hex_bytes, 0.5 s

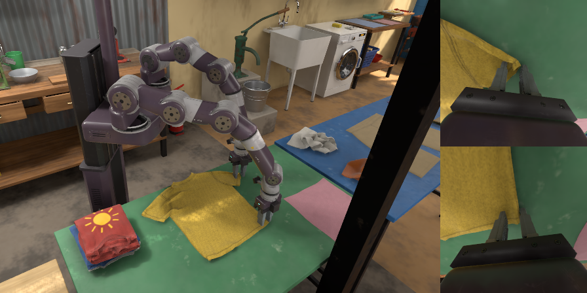R 225 895 870, 0 100 0, 80 0 60, 29. L 140 895 1149, 1 100 -1, 92 0 39, 28. Base. Camera 1709, 3 55 84, 100 -6 0

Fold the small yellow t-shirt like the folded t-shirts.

800800800800800800FFF7FF8067FD800800800FFF800800800
